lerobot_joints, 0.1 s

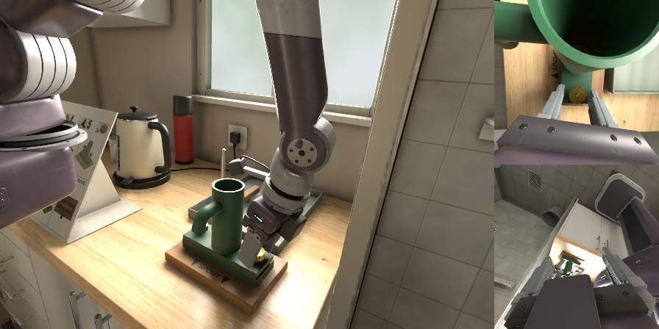R joints 4 0 7 126 34 52 27, 343 -112 323, 3 43 -90, -80 -53 -28, 94. L joints 29 49 7 108 -22 32 -18, 324 385 73, -30 6 -95, 16 99 1, 46. Torso joints 861. Base. Camera 493 44 375, -47 81 -35, 85 52 6
{"right_j1.pos": 4.3, "right_j2.pos": 0.0, "right_j3.pos": 7.3, "right_j4.pos": 126.1, "right_j5.pos": 33.6, "right_j6.pos": 52.0, "right_j7.pos": 27.0, "right_grip.pos": 100, "left_j1.pos": 29.0, "left_j2.pos": 49.0, "left_j3.pos": 7.2, "left_j4.pos": 108.2, "left_j5.pos": -22.2, "left_j6.pos": 31.5, "left_j7.pos": -17.8, "left_grip.pos": 49, "t1.pos": 860.6, "forward.pos": 0.0, "left.pos": 0.0, "turn_left.pos": 0.0}

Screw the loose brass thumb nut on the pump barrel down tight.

{"right_j1.pos": 4.3, "right_j2.pos": 0.0, "right_j3.pos": 7.3, "right_j4.pos": 126.1, "right_j5.pos": 33.5, "right_j6.pos": 52.0, "right_j7.pos": 27.1, "right_grip.pos": 100, "left_j1.pos": 34.0, "left_j2.pos": 50.5, "left_j3.pos": 6.6, "left_j4.pos": 104.7, "left_j5.pos": -7.4, "left_j6.pos": 35.5, "left_j7.pos": -7.3, "left_grip.pos": 49, "t1.pos": 860.6, "forward.pos": 0.1, "left.pos": 0.1, "turn_left.pos": 0.0}
